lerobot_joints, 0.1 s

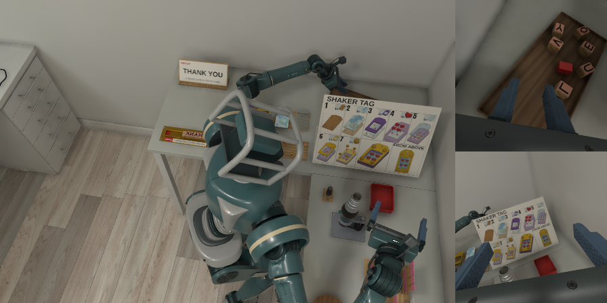R joints -47 75 89 128 -53 52 -14, 364 -294 419, 71 68 -20, 69 -72 0, 110. L joints 51 51 -40 68 -101 54 -24, 653 398 72, 64 -29 -71, -41 -91 0, 33. Torso joints 297. Base. Camera -161 -547 1434, 13 51 -85, 94 -34 -6
{"right_j1.pos": -46.8, "right_j2.pos": 74.9, "right_j3.pos": 88.9, "right_j4.pos": 127.9, "right_j5.pos": -53.1, "right_j6.pos": 51.6, "right_j7.pos": -14.3, "right_grip.pos": 100, "left_j1.pos": 51.4, "left_j2.pos": 51.5, "left_j3.pos": -40.4, "left_j4.pos": 67.7, "left_j5.pos": -100.9, "left_j6.pos": 54.3, "left_j7.pos": -24.2, "left_grip.pos": 30, "t1.pos": 297.1, "forward.pos": 0.0, "left.pos": 0.0, "turn_left.pos": 0.0}

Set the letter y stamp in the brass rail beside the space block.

{"right_j1.pos": -46.8, "right_j2.pos": 74.8, "right_j3.pos": 89.1, "right_j4.pos": 128.1, "right_j5.pos": -53.1, "right_j6.pos": 51.7, "right_j7.pos": -14.2, "right_grip.pos": 100, "left_j1.pos": 51.0, "left_j2.pos": 51.8, "left_j3.pos": -40.3, "left_j4.pos": 68.2, "left_j5.pos": -100.8, "left_j6.pos": 54.1, "left_j7.pos": -24.0, "left_grip.pos": 30, "t1.pos": 297.1, "forward.pos": 26.1, "left.pos": 0.4, "turn_left.pos": -3.9}
